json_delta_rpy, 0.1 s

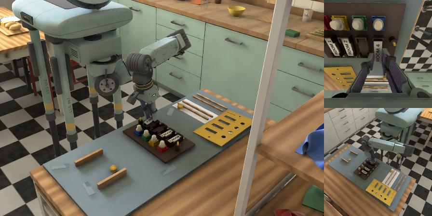R 530 13 84, 0 24 -97, -100 -1 0, 19. Base. Camera 1330 -679 770, -62 58 -53, 67 74 1

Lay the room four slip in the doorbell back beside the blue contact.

{"arm": {"position": {"x": 0.0, "y": 0.0, "z": -2.0}, "grip": 0.08}}
